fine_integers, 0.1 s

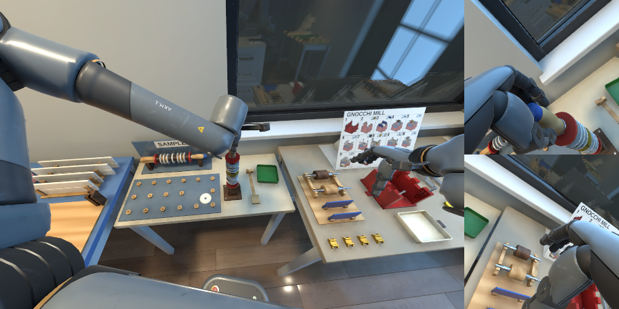R 453 -343 339, 0 0 -100, 100 0 0, 96, tips 17 -13 122, 29 106 123, 6 107 125, -18 107 121. L 527 68 332, 0 0 -100, -98 -21 0, 33, tips 17 -21 123, 26 -71 125, 6 -72 124, -13 -42 59. Head 8 47. Camera 128 12 716, 67 10 -73, 15 -99 0
45289,-34284,33904,-22187,-22214,-1,9600,1685,-1262,12196,2906,10596,12350,560,10688,12460,-1797,10679,12108,52699,6826,33189,-24409,19742,-40,3349,1659,-2140,12308,2573,-7114,12476,560,-7163,12404,-1343,-4202,5883,1481,8223

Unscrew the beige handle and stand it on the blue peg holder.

45335,-34268,33883,-22191,-22216,6,9600,1683,-1258,12197,2905,10594,12351,560,10686,12460,-1797,10676,12109,52693,6930,33176,-18695,25229,-47,3368,1694,-2182,12355,2622,-7208,12455,560,-7177,12429,-1343,-4102,6383,1474,8225
